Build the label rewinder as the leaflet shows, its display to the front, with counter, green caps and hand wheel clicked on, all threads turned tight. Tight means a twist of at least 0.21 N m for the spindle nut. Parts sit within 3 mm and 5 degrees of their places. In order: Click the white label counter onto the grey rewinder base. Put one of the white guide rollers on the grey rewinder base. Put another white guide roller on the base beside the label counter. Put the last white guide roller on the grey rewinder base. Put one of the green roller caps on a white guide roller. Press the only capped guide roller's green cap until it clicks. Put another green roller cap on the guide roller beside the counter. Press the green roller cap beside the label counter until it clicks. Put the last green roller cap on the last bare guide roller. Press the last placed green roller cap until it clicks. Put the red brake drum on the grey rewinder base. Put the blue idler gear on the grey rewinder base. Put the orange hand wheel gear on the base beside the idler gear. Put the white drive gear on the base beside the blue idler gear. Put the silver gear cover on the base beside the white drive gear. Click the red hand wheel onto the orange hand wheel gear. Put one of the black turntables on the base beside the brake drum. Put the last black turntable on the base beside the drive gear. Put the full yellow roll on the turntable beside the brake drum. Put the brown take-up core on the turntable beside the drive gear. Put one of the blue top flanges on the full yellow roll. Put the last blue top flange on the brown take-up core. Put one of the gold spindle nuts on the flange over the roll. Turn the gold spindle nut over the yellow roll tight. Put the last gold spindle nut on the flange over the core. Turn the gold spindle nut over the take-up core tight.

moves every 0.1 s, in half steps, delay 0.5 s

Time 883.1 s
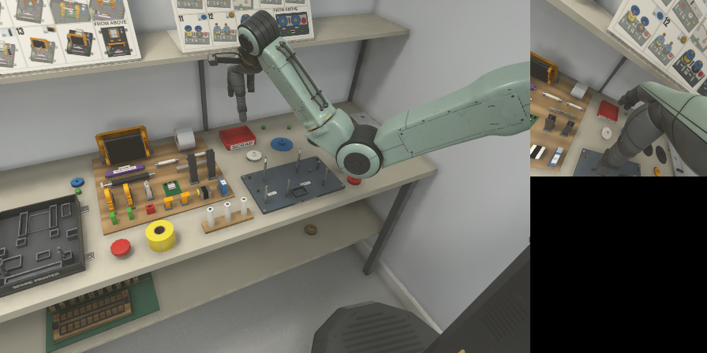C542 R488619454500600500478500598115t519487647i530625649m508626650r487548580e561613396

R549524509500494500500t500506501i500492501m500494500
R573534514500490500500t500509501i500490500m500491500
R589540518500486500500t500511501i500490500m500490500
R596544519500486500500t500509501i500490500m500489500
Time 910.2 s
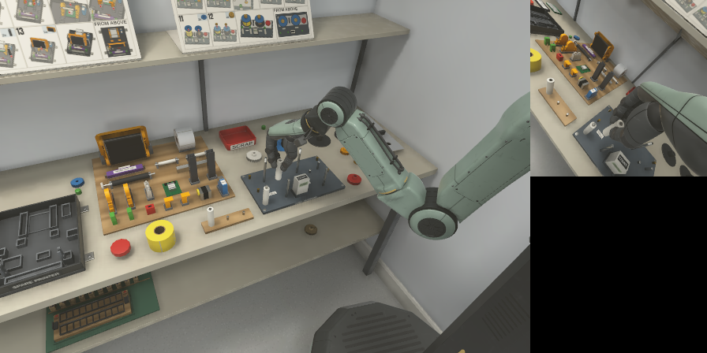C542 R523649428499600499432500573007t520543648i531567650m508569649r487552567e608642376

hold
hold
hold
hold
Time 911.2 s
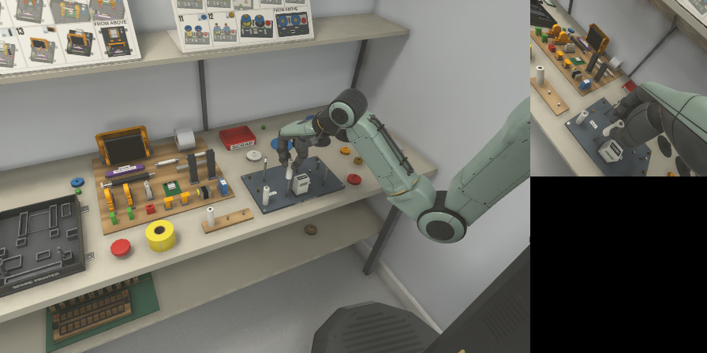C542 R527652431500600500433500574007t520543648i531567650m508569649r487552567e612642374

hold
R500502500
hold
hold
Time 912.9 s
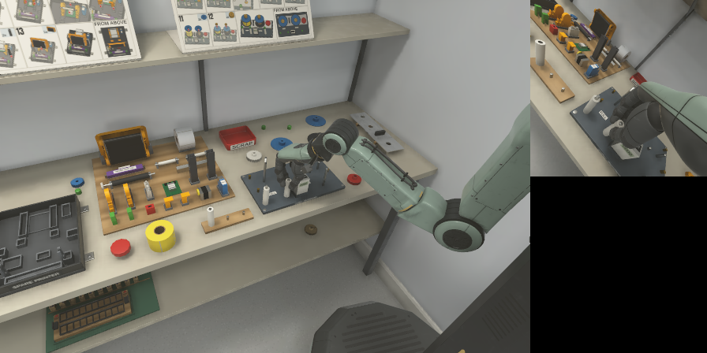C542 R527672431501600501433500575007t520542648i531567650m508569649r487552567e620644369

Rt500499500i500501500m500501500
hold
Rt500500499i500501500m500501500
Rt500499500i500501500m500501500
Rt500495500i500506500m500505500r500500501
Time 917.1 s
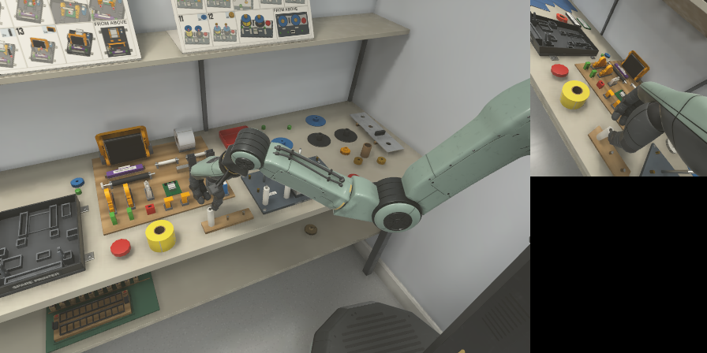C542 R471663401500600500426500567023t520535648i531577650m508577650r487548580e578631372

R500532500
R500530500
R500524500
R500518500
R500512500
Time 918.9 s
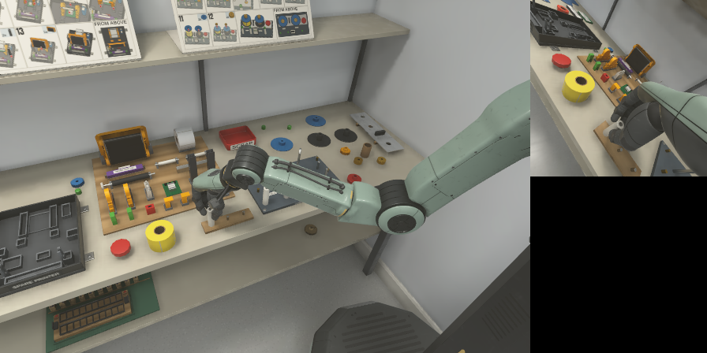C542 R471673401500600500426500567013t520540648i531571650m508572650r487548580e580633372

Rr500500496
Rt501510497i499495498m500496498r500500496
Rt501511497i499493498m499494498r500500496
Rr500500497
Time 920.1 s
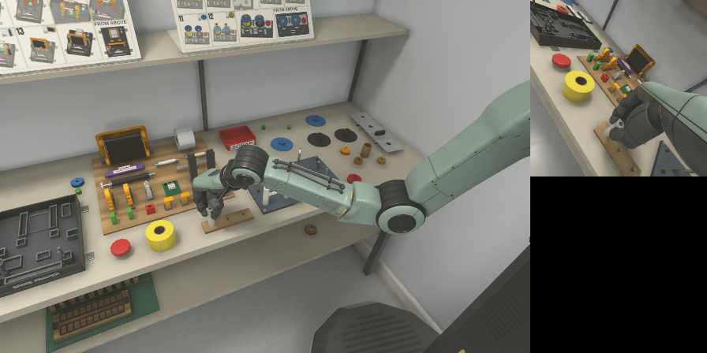C542 R472673401500600500426500567007t520542649i531567650m507568650r487549572e580633372

R588470546500506497500
R592478547500506497500
R595486547500506497500
R595488547501506499500
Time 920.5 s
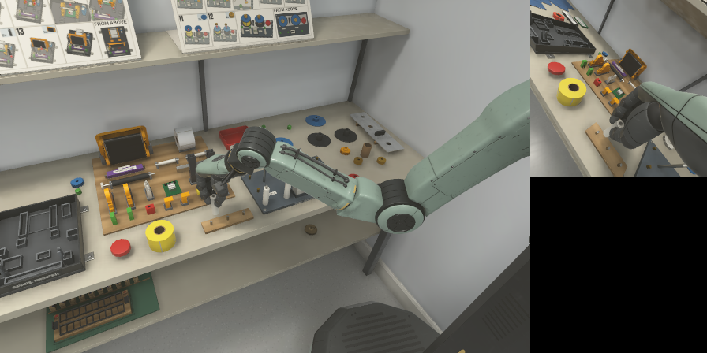C542 R477658404499600500428499569006t520542648i531567650m508568650r487550568e583634373

R593490549501506499500
R595490550499506499500
R593490549499506499500
R593492549500506497500
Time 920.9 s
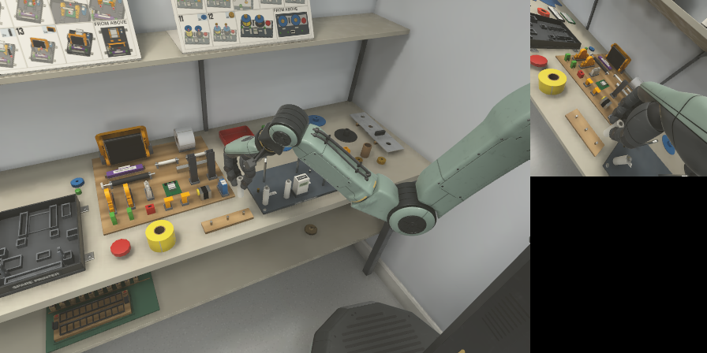C542 R494652412499600500431500572006t520542648i531566650m508568650r487552568e591637375

R595496550501506499500
R595498550501506499500
R595500547500506497500
R590502546500506497500
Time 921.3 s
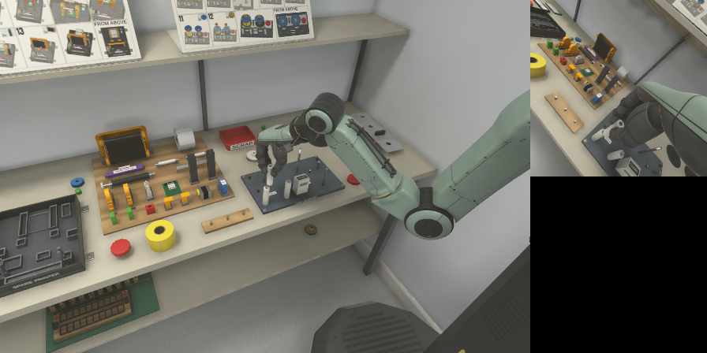C542 R517649424499600500434500575006t520542648i531566650m508568650r487552568e607641375

R583504542501506499500
R573502536501506499500
R557508527
R537512519501502499500
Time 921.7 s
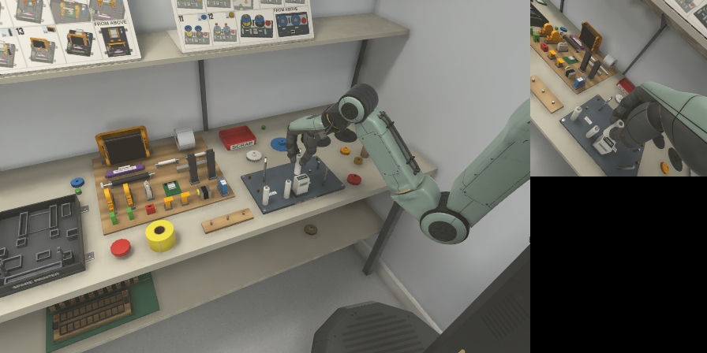C542 R538648435499600500438500578006t520542648i531566650m508568650r487552568e617643373

R518514510
R506512503
R500508500
hold
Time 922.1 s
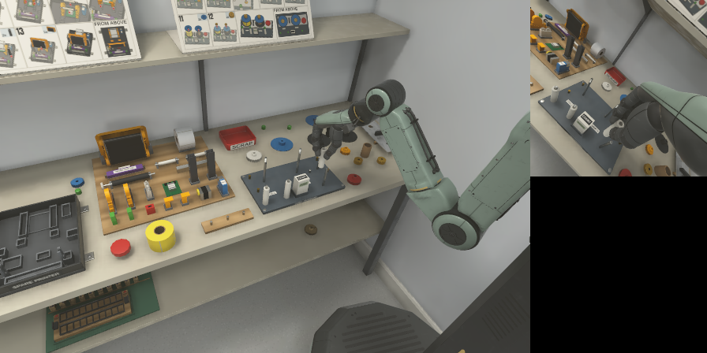C542 R556649443499600500441500581006t520542648i531566650m508568650r487552568e623644370

hold
hold
hold
R499504501500502503500
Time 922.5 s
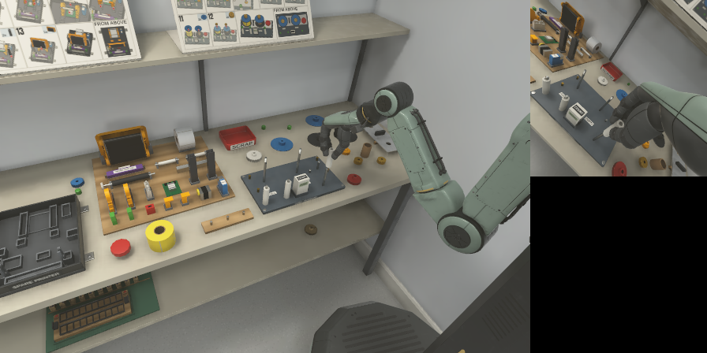C542 R559652445500600500441500581006t520542648i531566650m508568650r487552568e624644368

R499508501
R499510501
R499512501
R500514500
R500512500
R500506500
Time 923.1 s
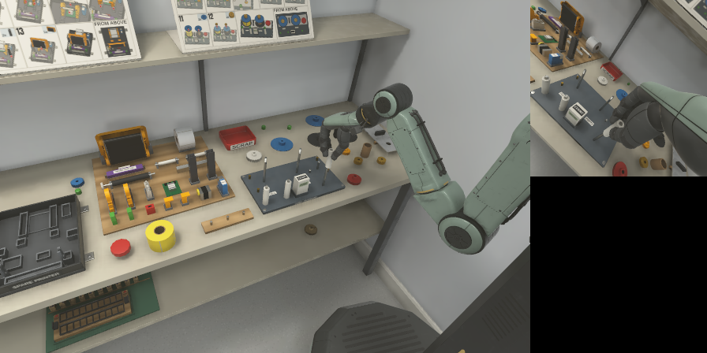C542 R559653445499600500442499581006t520542648i531566650m508568650r487552568e625644367

hold
hold
R500520500
R501542499
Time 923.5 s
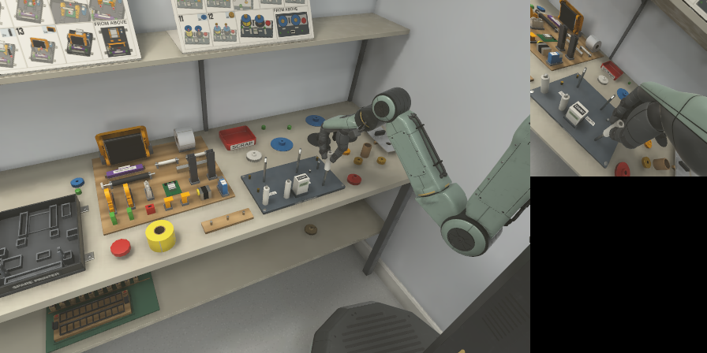C542 R559655445499600500442499581006t520542648i531566650m508568650r487552568e626644366

R501554499
R500554500
R500548500
R500538500
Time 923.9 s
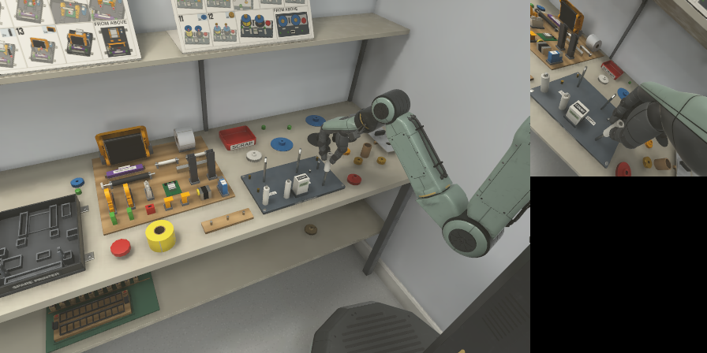C542 R559656445499600500442499581006t520542648i531566650m508568650r487552568e627644365

R500524500
R500514500
hold
hold
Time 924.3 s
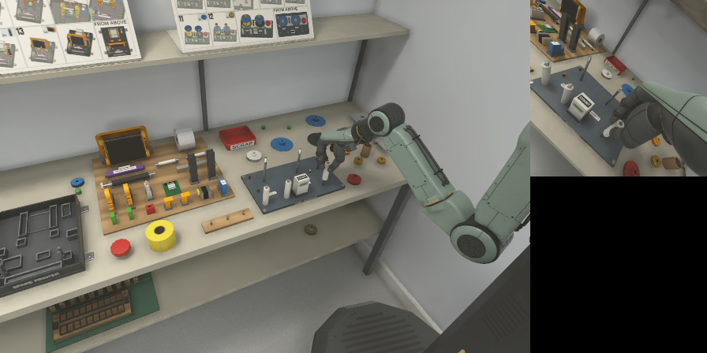C542 R559668445499600500442500581006t520542649i531566650m508568650r487552568e630644361

hold
Rt501508498i499496499m500497499
Rt500501500i500499500m500499500
Rt500499500i500501500m500501500
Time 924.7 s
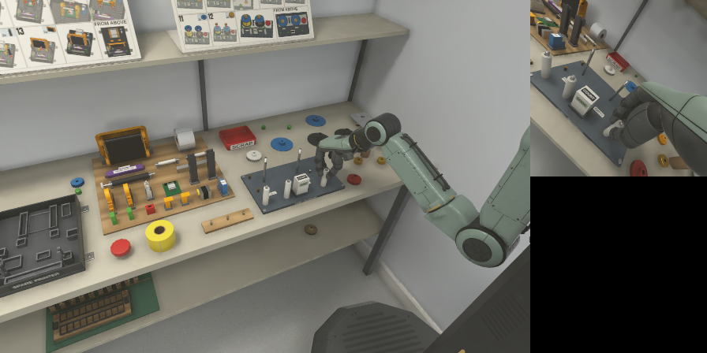C542 R559673445499600500442499581006t520542649i531566650m508568650r487552568e631644359

hold
Rt500500499i500501500m500501500
Rt500499500i500501500m500501500
Rt500495500i500506500m500505500r500500501
Rt500494500i500510499m500508499r500498505
Rt500496500i499507500m500506500r500499506
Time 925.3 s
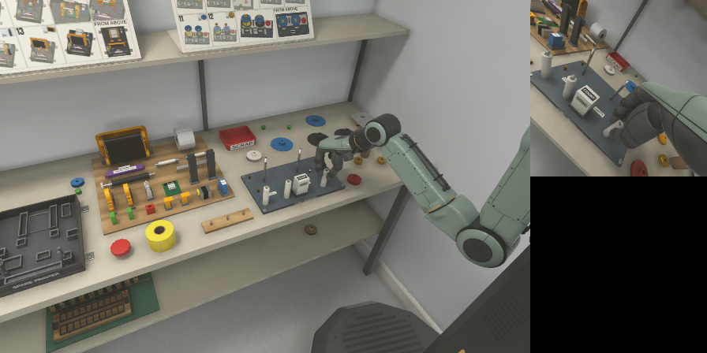C542 R559673445499600500442499581010t520540649i532568650m508569650r487552568e631644359

Rt501500500m500502500r500499506
Rt500502500r500499506
Ri500499500r500498505
Rr500499504
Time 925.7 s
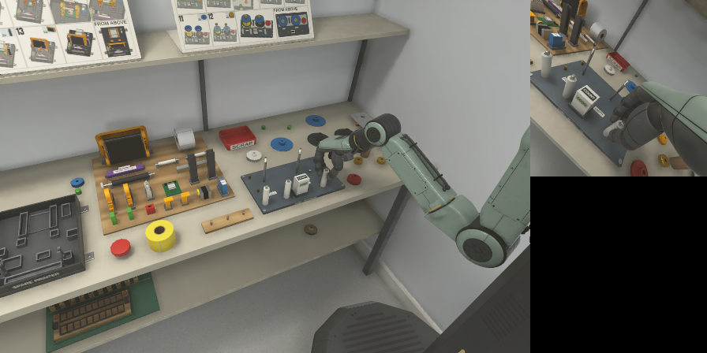C542 R559673445499600500442499581019t519536649i532573650m508574650r487551570e631644359

hold
hold
R501474501
R503448505
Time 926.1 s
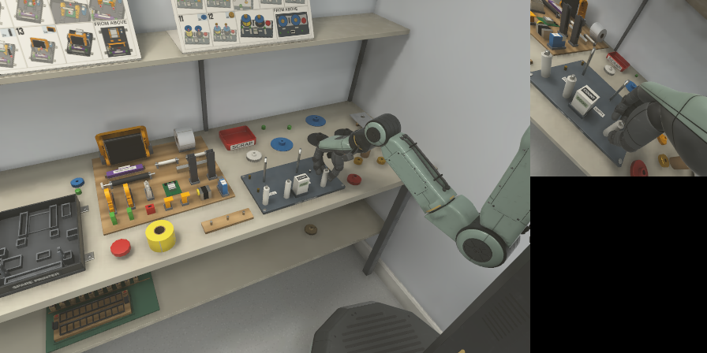C542 R559673445499600500442499581022t520536649i531577650m508576650r487549577e631644359

R506440524
R508448545t500499500i500501500
R503468572
R491490594
R479504602
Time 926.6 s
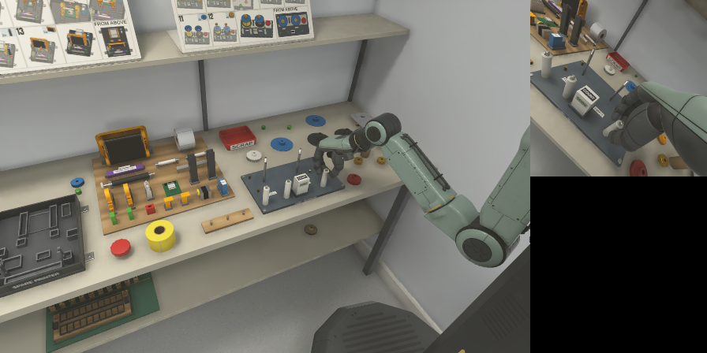C542 R559670445499600500442499581021t520536649i531576650m508576650r487549580e631644360

R472510604500502500500
R468514605500504500500
R468516605503506500500
R466516604503508500500
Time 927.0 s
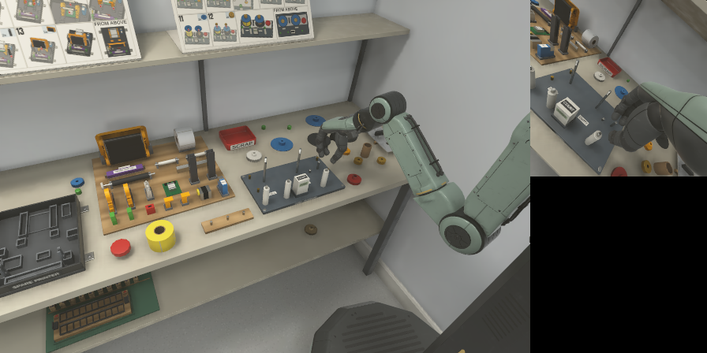C542 R560660458499600500442499581022t519536649i531577650m508576650r487549580e621643374

R465516603503508500500
R463518604503506500500
R465518603503506500500
R469516598
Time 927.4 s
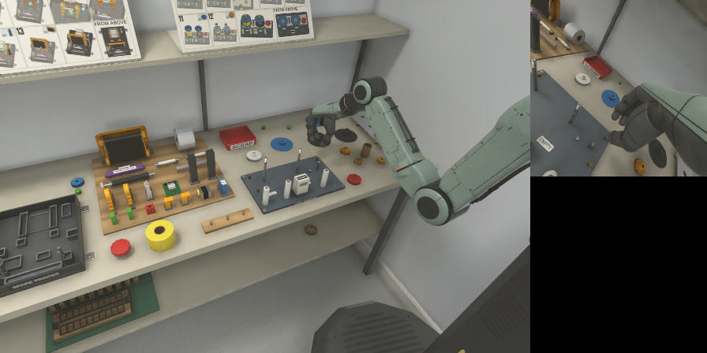C542 R554662481499600499443501582022t519536649i531577650m508576650r487549580e612639392

R468516592
R471514584501502501500
R472514577
R477516565
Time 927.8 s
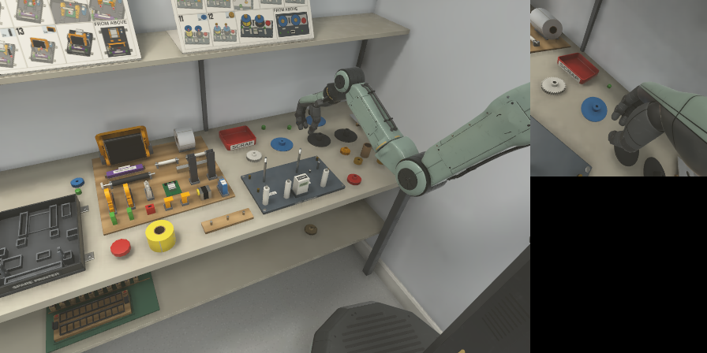C542 R546666504500600499447501585022t519535649i531577650m508576650r487549580e603631410

R483522546
R490524526
R496522510
R499514501
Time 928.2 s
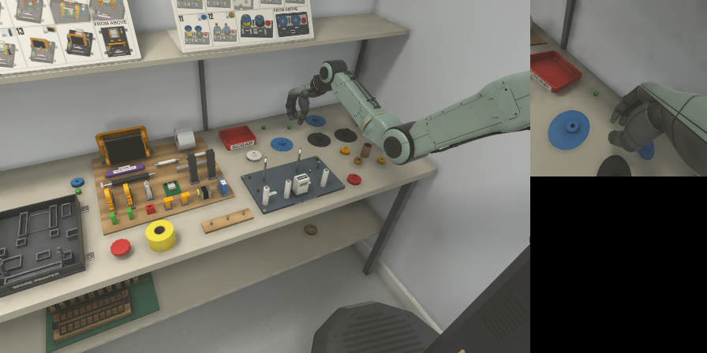C542 R540669524500600498449502586022t519535649i531577650m508576650r487549580e597618426

R499508499
hold
hold
hold
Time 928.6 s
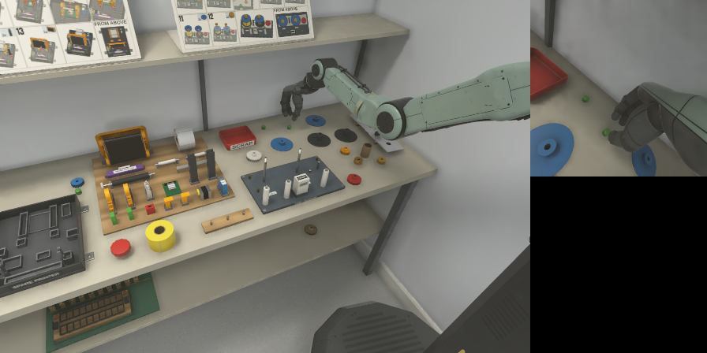C542 R537673533500600499449501586022t519535649i531577650m508576650r487549580e594611433

hold
R501510499
R501522499503502500500
R503532500
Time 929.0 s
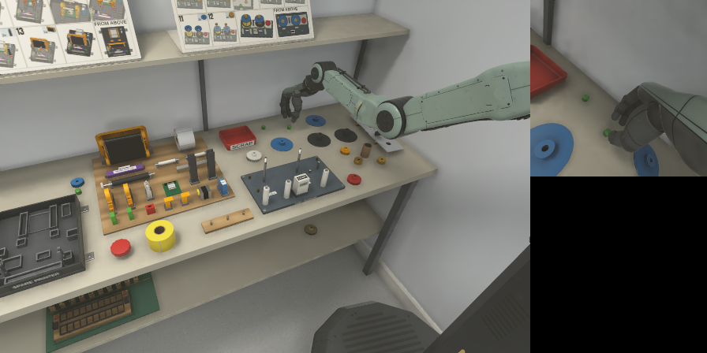C542 R537675533500600499449500586022t519535649i531577650m508576650r487549580e594612432

R500534500
R500530500
R501526499
R500520500
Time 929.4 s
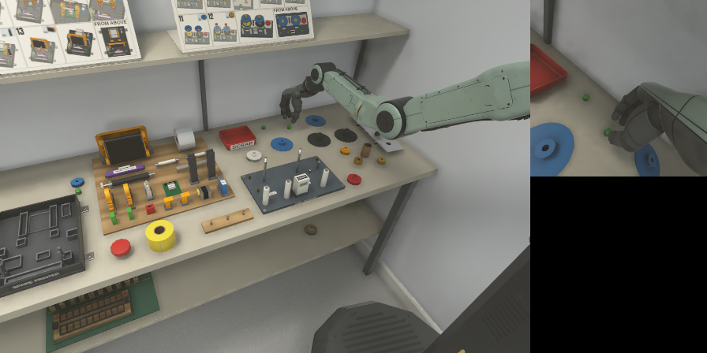C542 R537677533500600500450500586022t519535649i531577650m508576650r487549580e594612432

R500514500
hold
hold
Rt500502500i500497500m500499500
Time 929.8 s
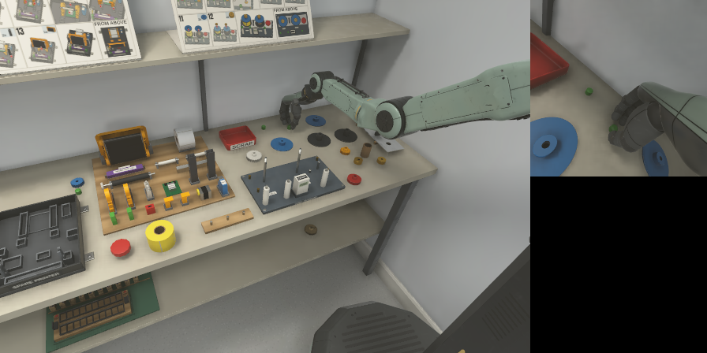C542 R537684533500600500450500586022t519535649i531577650m508576650r487549580e594612432

Rt500505500i500494500m500496500
Ri500494500m500496500
Rt500506500i500494500m500495500
Rt500506500i500494500m500495500
Rt500506500i500494500m500495500
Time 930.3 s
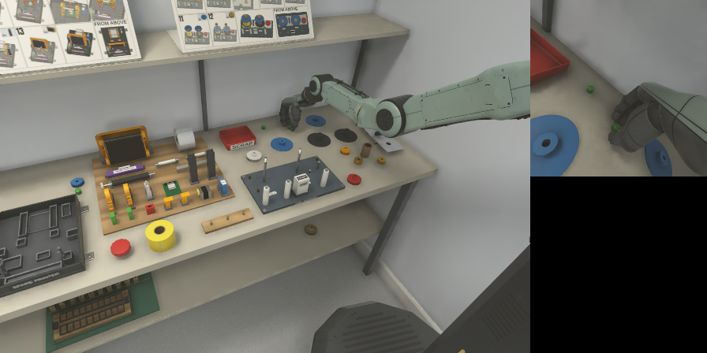C542 R537685533500600501450499586022t519536649i531577650m508576650r487549580e594611433

R500508500t500504499i500493499m500495500
Rt501506498i499497499m500499499
Rt501513496i498496498m500497498r500500497
Rt502520494i498494497m500495497r500500496
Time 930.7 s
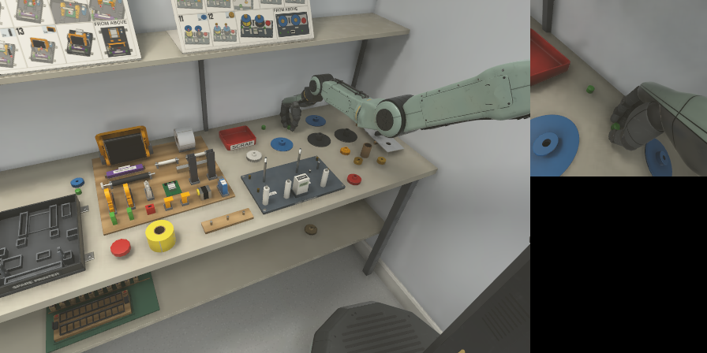C542 R537685533500600501450499586013t519539649i531570650m508571650r487549580e594611433

Ri498492497m500493497
Rr500500497
Rm499492496r500500497
Rr500500497
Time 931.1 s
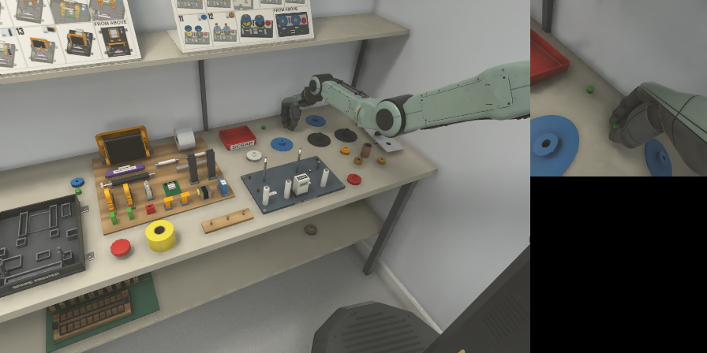C542 R537685533500600501450499586009t519539649i531566650m508568650r487549580e593611433

Rr500501497
R501504499m500493497r500501497
R498488493
R498470482i498491497r500501497
